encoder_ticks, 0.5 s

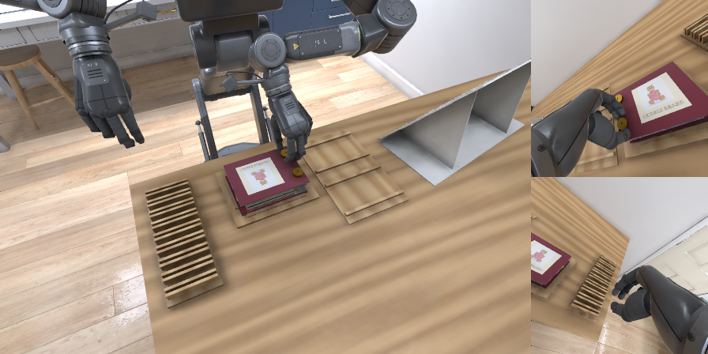R joints 95 75 -95 128 -121 67 -120, 422 -290 197, 0 0 -100, 100 1 0, 10, tips 15 34 124, 24 59 125, 7 59 125, -10 40 66, -22 39 60. L joints 66 18 -90 108 28 -99 101, 433 14 62, 2 0 -100, -97 -25 -2, 27, tips 15 -26 124, 23 -68 125, 6 -68 125, -10 -40 66, -22 -39 59. Torso joints 324. Base. Camera 863 -176 556, -59 19 -79, 31 95 0
3128,2902,969,3509,669,2814,677,10,15,34,124,24,59,125,7,59,125,-10,40,66,-22,39,60,2802,2257,1027,3279,2362,926,3202,27,15,-26,124,23,-68,125,6,-68,125,-10,-40,66,-22,-39,59,324,0,0,2048

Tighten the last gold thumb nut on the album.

3128,2902,970,3509,669,2813,677,10,16,34,125,24,59,125,7,60,125,-10,40,66,-21,39,59,2802,2255,1027,3275,2368,925,3196,19,15,-30,124,23,-64,125,6,-63,125,-10,-40,65,-21,-39,59,324,0,0,2048
